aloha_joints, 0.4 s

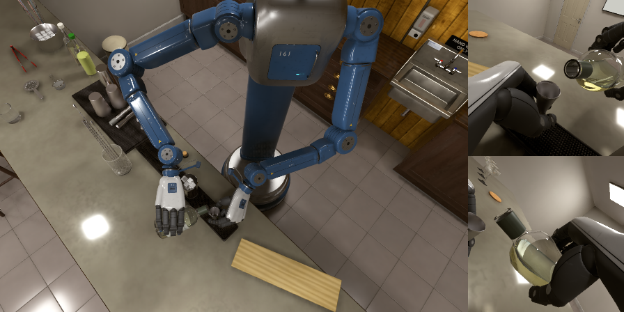R joints 6 69 -32 113 -9 -31 67, 716 -460 153, 51 -10 -85, 85 21 49, 81, tips 21 14 177, 30 115 178, 6 118 178, -18 118 172, -39 115 155. L joints 33 5 -70 86 -2 -44 104, 665 -320 70, 6 -74 -67, -100 -8 0, 2, tips 22 -49 177, 22 -83 178, 9 -62 106, -14 -57 93, -30 -56 84. Torso joints 783. Camera 1013 -256 1267, -48 2 -88, 0 100 3
[0.584, 0.091, -1.223, 1.494, -0.043, -0.771, 1.820, 0.02, 0.022, -0.049, 0.177, 0.022, -0.083, 0.178, 0.009, -0.062, 0.106, -0.014, -0.057, 0.093, -0.030, -0.056, 0.084, 0.101, 1.202, -0.564, 1.969, -0.165, -0.535, 1.167, 0.59, 0.021, 0.014, 0.177, 0.030, 0.115, 0.178, 0.006, 0.118, 0.178, -0.018, 0.118, 0.172, -0.039, 0.115, 0.155, 0.783]

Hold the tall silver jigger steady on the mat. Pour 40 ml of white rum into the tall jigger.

[0.583, 0.091, -1.223, 1.495, -0.044, -0.771, 1.820, 0.05, 0.022, -0.044, 0.177, 0.022, -0.088, 0.178, 0.009, -0.062, 0.106, -0.014, -0.057, 0.094, -0.030, -0.055, 0.084, 0.100, 1.207, -0.564, 1.976, -0.161, -0.540, 1.167, 0.48, 0.021, 0.047, 0.172, 0.030, 0.099, 0.177, 0.006, 0.109, 0.177, -0.018, 0.114, 0.172, -0.039, 0.114, 0.155, 0.783]
